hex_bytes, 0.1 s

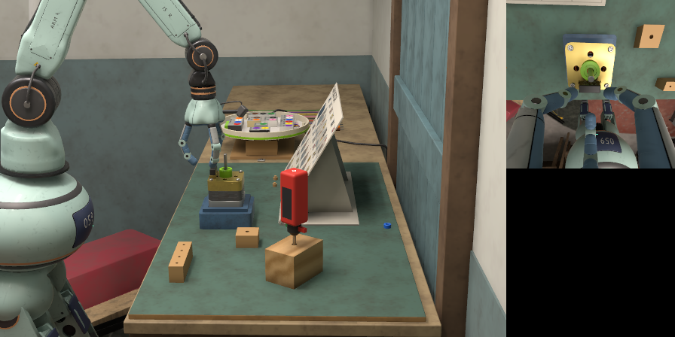R -123 525 1790, 1 100 -2, -55 -1 -84, 46, tips 0 -31 147, 27 15 146, -27 16 146. Base. Camera 693, -1 29 96, 100 2 0

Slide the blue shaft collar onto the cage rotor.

800800800800800800BA180081C8007F17F880080E7F8800800800800
